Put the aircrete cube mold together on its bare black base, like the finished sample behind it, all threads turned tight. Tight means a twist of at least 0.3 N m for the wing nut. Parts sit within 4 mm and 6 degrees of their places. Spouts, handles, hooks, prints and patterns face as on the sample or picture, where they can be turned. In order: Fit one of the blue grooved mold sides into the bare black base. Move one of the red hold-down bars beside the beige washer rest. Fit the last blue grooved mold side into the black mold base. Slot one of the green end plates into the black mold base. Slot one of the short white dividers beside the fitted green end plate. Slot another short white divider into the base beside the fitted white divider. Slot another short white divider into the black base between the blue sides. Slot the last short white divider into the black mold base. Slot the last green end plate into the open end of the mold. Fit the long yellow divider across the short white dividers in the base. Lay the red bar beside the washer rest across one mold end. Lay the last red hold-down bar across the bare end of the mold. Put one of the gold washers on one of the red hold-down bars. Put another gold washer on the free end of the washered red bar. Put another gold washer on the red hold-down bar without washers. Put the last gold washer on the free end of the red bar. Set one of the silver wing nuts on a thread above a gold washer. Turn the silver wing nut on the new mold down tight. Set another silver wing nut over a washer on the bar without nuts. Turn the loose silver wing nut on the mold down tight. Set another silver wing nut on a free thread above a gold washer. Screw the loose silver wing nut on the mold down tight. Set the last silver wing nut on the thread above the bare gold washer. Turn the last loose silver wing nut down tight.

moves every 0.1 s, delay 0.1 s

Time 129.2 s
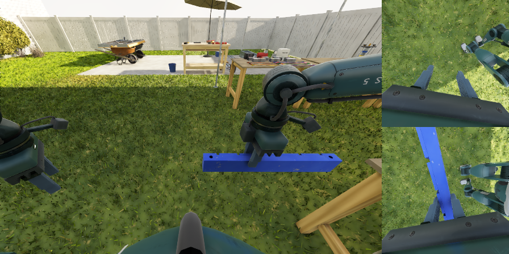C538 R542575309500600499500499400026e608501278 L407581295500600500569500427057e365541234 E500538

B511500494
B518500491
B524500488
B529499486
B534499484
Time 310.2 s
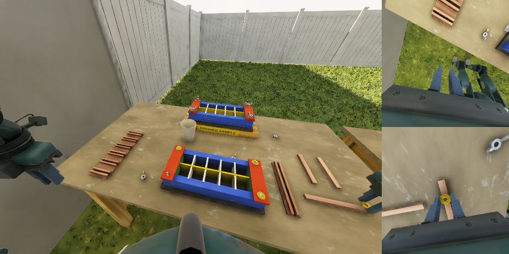C538 R654622296500600500476500403025e635543228 L407581295500600500600500500017e365541235 E500538

R449488506500500501500
R447489507
R447490506
R447489506
R448490506
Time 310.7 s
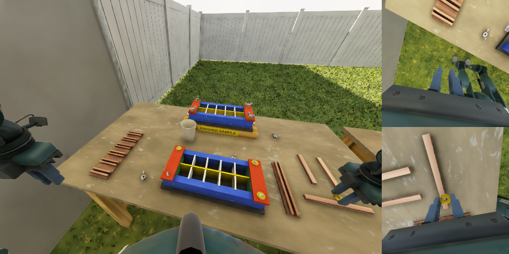C538 R627616300500600500476500403025e635544226 L407582295500600500600500500017e365541235 E500538

R449489506
R448489506
R448489506
R448490506
R449489506
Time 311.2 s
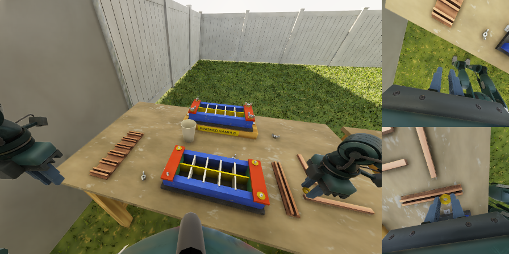C538 R599611303500600501476501403025e635542237 L407582295500600500600500500017e365541235 E500538

R449490506e494489542 Le500501500
R449491507
R448492507500500500500
R448495506499500500500
R448497507
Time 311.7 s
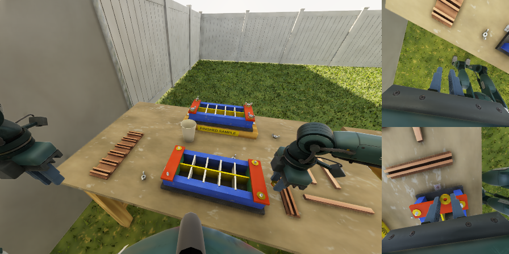C538 R570606307500600500476501403025e630536260 L407582295500600500600500500017e365541235 E500538

R448499507
R448500507e465491549
R448500507
R448500508
R447501508500500500500
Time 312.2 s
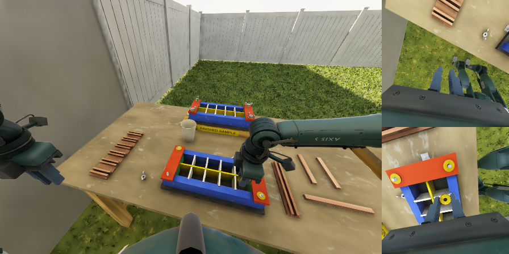C538 R542605311500600500476500403025e614532287 L407582295500600500600500500017e365541235 E500538

R447500508
R448500507e451499530
R448500507e451498525
R447500508
R447499508
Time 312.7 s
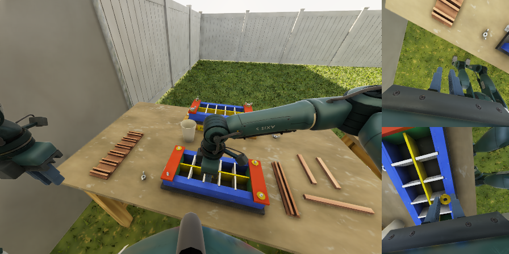C538 R513605315500600500476500403025e588531305 L407582295500600500600500500017e365541235 E500538

R447499508
R450500508
R454500507501500500500
R464501505
R478504503
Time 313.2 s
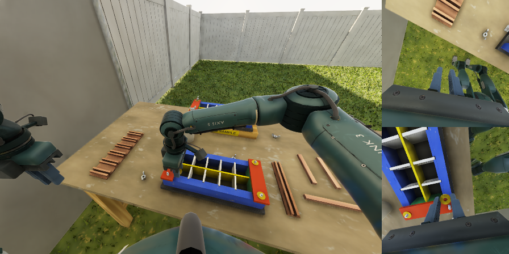C538 R486605318500600500476500403025e561534311 L407581295500600500600500500017e365541235 E500538

R490505502
hold
hold
hold
R497501501
R494502502
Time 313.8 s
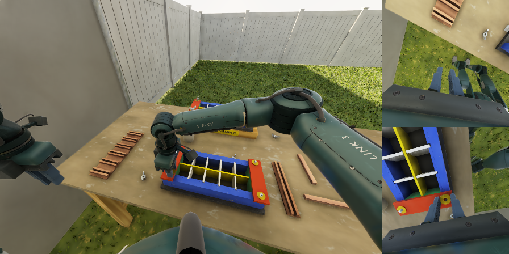C538 R482607319500600500476500403025e555535312 L407581295500600500600500500017e365541235 E500538

R490503503
R489504503
R491505503
R495505502
R499504500
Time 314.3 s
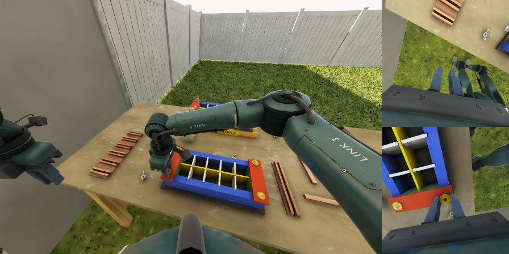C538 R477608320500600500476500403025e550537311 L407581295500600500600500500017e365541235 E500538

R501503499
hold
R501502500499500500500
R500503500
hold
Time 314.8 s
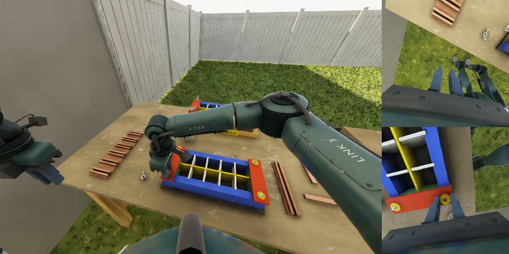C538 R477610320500600500476500403025e550538311 L407581295500600500600500500017e365541235 E500538

hold
hold
R500503500
R500506500
R500506500
R499504501
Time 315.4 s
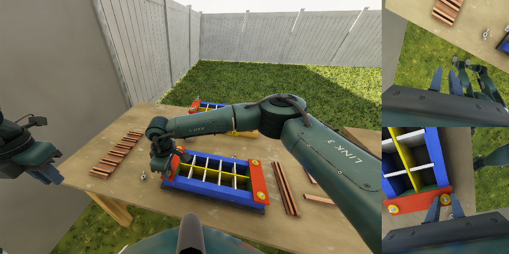C538 R477612320500600499476499403025e550539311 L407581295500600500600500500017e365541235 E500538

hold
hold
hold
R500500500500500500510 L503504503500499500515
R500500500500500500509 L507508506
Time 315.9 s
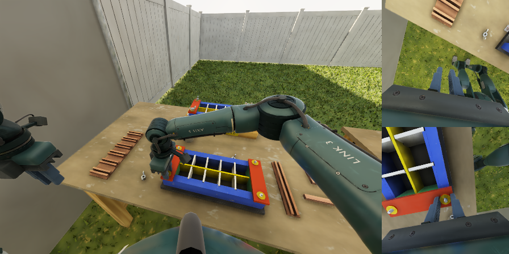C538 R477613320500600499476499403025e549540311 L407581296500600500600500500018e365541235 E500538

R500495500 L514515511500498500500
R502488500 L521521516500497500500
R509480498 L526527520500496500500
R519477496 L529530522500495500500
R533481493 L531531523500495500500
